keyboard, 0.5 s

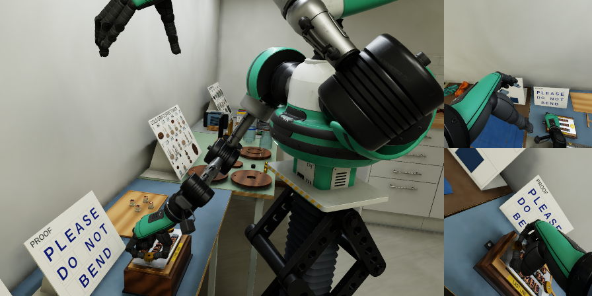R -149 519 691, -5 99 12, -100 -4 -9, 10, tips 18 29 107, 18 63 108, 6 45 63, -10 43 56, -22 42 51. L -135 16 582, -11 94 33, 94 0 34, 96, tips 15 12 123, 21 -106 124, 4 -106 125, -13 -107 122, -28 -104 102. Base. Camera 611, 2 31 95, 100 -6 0

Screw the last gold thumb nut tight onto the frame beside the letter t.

R> r7 w2 k2 x10
